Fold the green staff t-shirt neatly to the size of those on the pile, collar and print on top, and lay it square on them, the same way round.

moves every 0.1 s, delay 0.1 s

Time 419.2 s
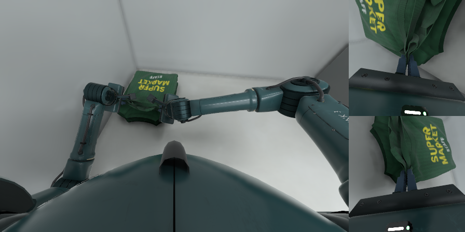C552 R484614349461569561520441578005e578556308 L440614360499579561480559422007e426607263 E500552

R500503496 L500503498
R500502498
L500500500
hold
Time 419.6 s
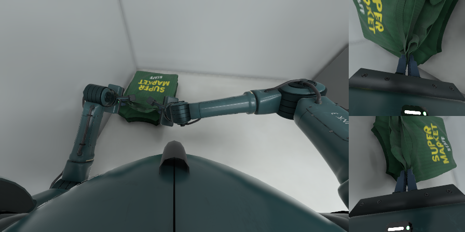C552 R484615348461568562520441578006e577558308 L440615360500580560479559422007e426607262 E500552

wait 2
R499501500499500500500 L498501499
R497502500 L497502499
R497502500498500500500 L496502499499499500500
R497502499498499500500 L497502499
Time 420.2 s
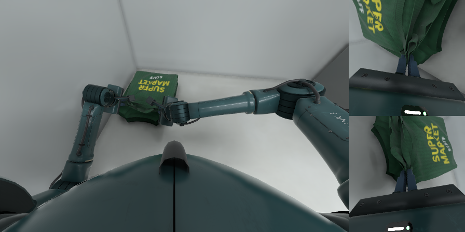C552 R483616348462569562520441578006e577558308 L439616359500580560480559422007e425607262 E500552

R498502500 L498501499
R499502500499499501514 L498501499499499501513
hold
hold
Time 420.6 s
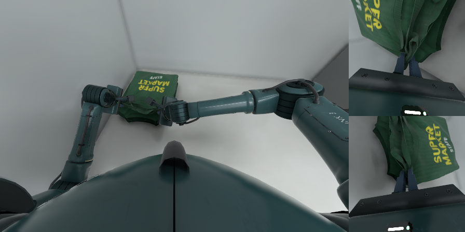C552 R482616348460569560520442579012e576558308 L438616359498581559480558421018e425607262 E500552

hold
hold
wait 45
R500500500500500500513 L500500500500500500513
R500499499
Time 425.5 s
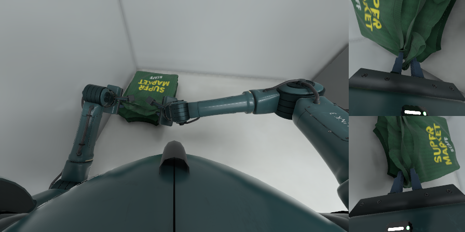C552 R482616348460569560520443580020e577558308 L438616359498581559480557421020e425607262 E500552

R500499499500500500520 L500499499500500500522
R500499499
R499499499 L499499499
hold
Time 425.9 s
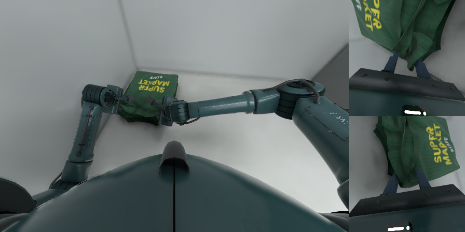C552 R482616348460569560520443580045e577558308 L438616359498581559480557421045e425607262 E500552

hold
hold
hold
R500499499498499500519 L500499498498500500519
R499497497496498501530 L500497496496500500531
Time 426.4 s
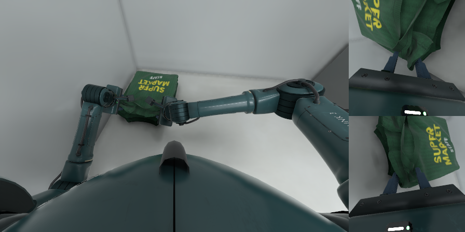C552 R482616347460570560520443580045e577558308 L438616358498581559480557420045e425607262 E500552

R498497497496498501500 L500497496495500501500
R498498497496498501526 L500498497495499501528
R498498498495498501500 L500498498496499501500
R498498499495498501515 L500499498496500501517
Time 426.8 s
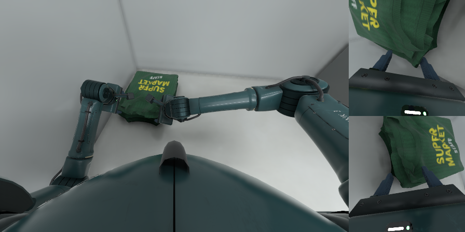C552 R481615346457573554518448584081e577556308 L438615357497585553480551416080e425606264 E500552

R498500500495498501500 L501500500495500501500
R498501501495498501508 L502500503494500501508
R498500502494497501500e498490503 L504501505494499501500
R498500503494497501507 L505500507494499501507
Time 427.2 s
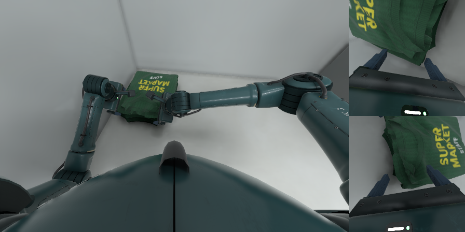C552 R481615346455576547516455588100e577554309 L438615357495589546480544413100e426604268 E500552

R498500503494497501500 L505500508494500501500
R498500502494497501503 L504500507494500501503
R498500501494497501500 L503501505494499501500
R498500501495497501500 L503500503495499500500
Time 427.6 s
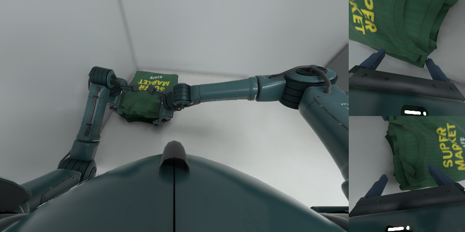C552 R480615347452579538512464592110e577550310 L440615360494592538480536409110e428601275 E500552

R499500501497498500500 L502500501497500500500
hold
hold
hold
R500502500
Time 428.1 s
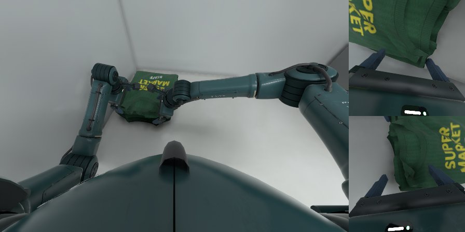C552 R479614348451580533510467594110e576549310 L441615361493594534480532408110e430599278 E500552

R500503499
R500505499499500500500
R500506499
R499507499499499500500
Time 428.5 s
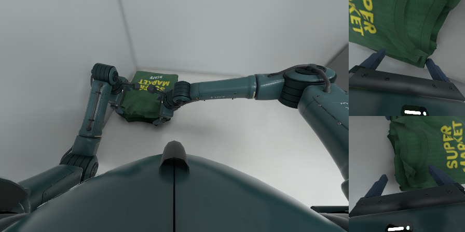C552 R479616348451580533510468594110e576549310 L441615361493594534480533408110e429600278 E500552

R499508498499499500500
R500507497498499500500
R500505496
R499503495
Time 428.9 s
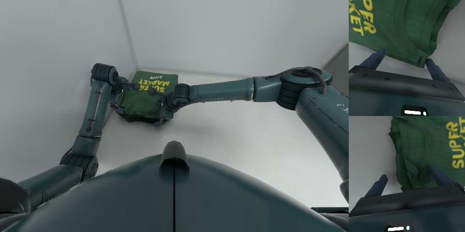C552 R479619347450581531509470595110e575551310 L441615361493594534480533408110e429600278 E500552

R499502493
R498501491
R498501489
R498501487
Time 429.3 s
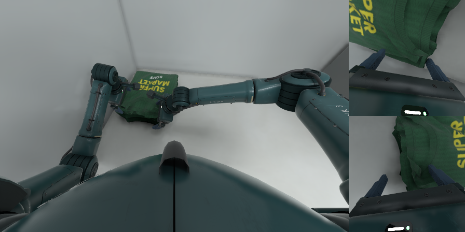C552 R478620343450581530509470595110e576552310 L441615361493594534480533408110e429600278 E500552

R498500487
R498500487e500500500
R499501489e501499500
R499501489500499500500
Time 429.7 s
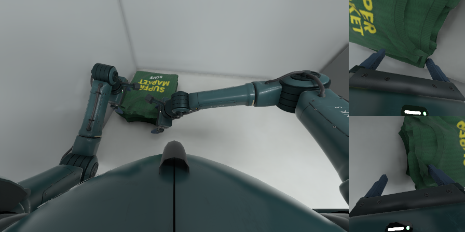C552 R478620338450581530509470595110e576553309 L441615361493594534480533408110e429600278 E500552

R499501490
R499501490
R499501491501499500500
R499501490
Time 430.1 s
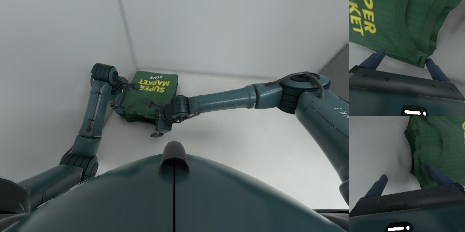C552 R477620333450581530508470595110e577554309 L441615361493594534480533408110e430600278 E500552

R499501490
R499500491
R499499491
R499497491501500500500
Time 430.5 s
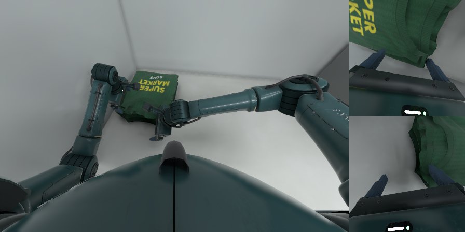C552 R477620329450581530508469595110e577555309 L441615361493594534480533408110e430600278 E500552

R499496491
R499495492501500500500
R499495493
R499496495
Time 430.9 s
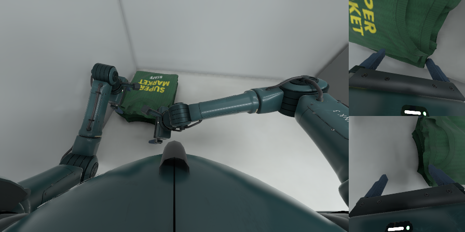C552 R476619326450580532508468594110e577556308 L441615361493594534480533408110e429600278 E500552

R499497496
R499498498
hold
hold
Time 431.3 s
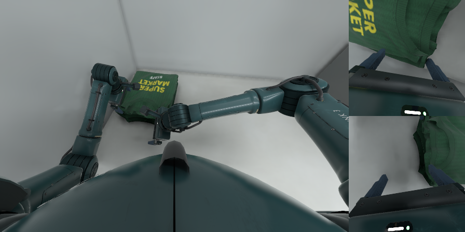C552 R476618324450580532508468594110e577556309 L441615361493594534480533408110e429600278 E500552

hold
R501499500 L500498500
R503497500501500500500 L500496498501500500500
R505494499 L499494496502500500500
R507492499 L498493495502500499500
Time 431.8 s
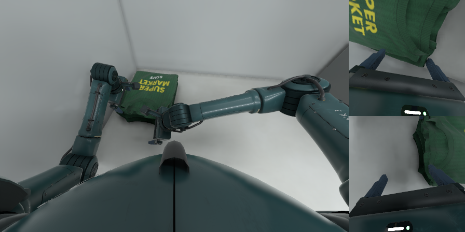C552 R477617324450580532507467594110e578555308 L441613360494593535480533408110e429600278 E500552

R510491499501500500500 L499491494502500499500
R512490499 L499489492502500500500
R514488499502499500500e515487498 L498488490504500499500
R516488498502498500500 L498489490505500499500
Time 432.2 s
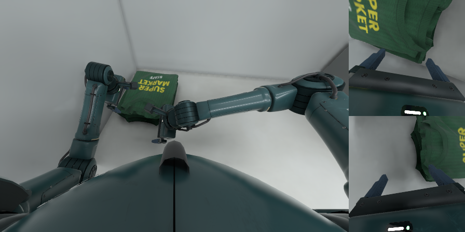C552 R481612324449580533507466594110e582553308 L440609357494592539480537409110e429601276 E500552

R518488499503498500500 L498490490506499499500
R520488501504498500500 L499489489507499499500
R522488503504497500500 L499489488507499498500
R525488503504497500500 L499489487507500498500
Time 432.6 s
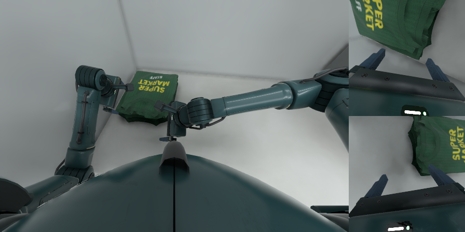C552 R489607324448578536504461592110e590548305 L439604353496588548482546413110e427603271 E500552

R528487504504497500500 L499489486507500499500e494506483
R529487505504497500500 L499489485508499499500e494506482
R531487506504498499500 L500490484508499498500
R534486507504498500500 L500490483507499498500
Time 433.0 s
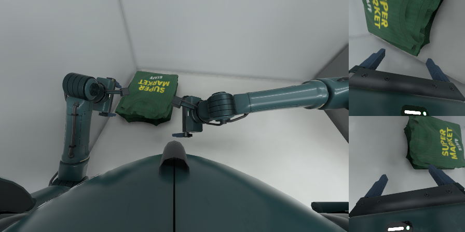C552 R502602326446575538500455589110e602543299 L439600346497582557484556419110e425606264 E500552

R536486508504497500500e531482473 L500490482507500499500
R538487508504497500500e530481471 L499490482507500499500
R535488508503497500500 L499491483506499499500
R531489507503498500500 L500493484506499499500
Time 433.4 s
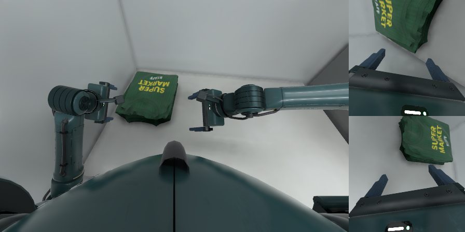C552 R518596329445573541497450586110e616536287 L439596339498575566486565425110e425609255 E500552

R525491507 L500495488504500499500
R517495504501499500500 L499496492503500499500
R509498503501499500500 L499498496
hold
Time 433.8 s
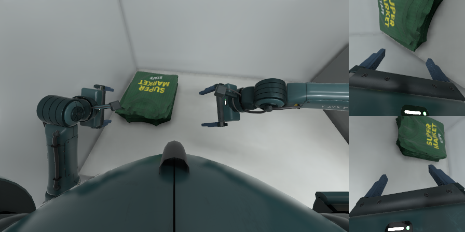C552 R527593331444572541495447585110e623533278 L438594334499571570487570429110e424610248 E500552

hold
hold
hold
hold
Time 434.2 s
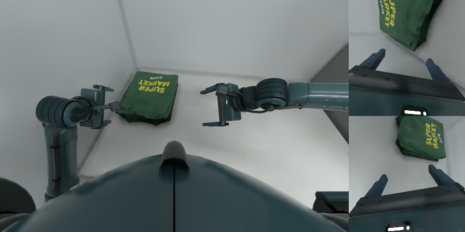C552 R527593331444572542495447584110e624533277 L438594334499571570487570429110e425610248 E500552

hold
hold
hold
hold
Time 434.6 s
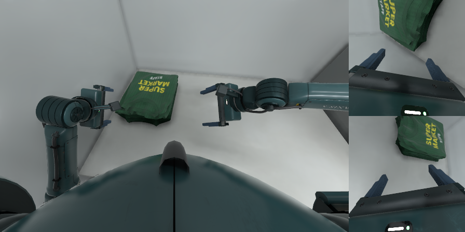C552 R527593331444572542495447584110e623533277 L438594334499571570487570429110e425610248 E500552

done
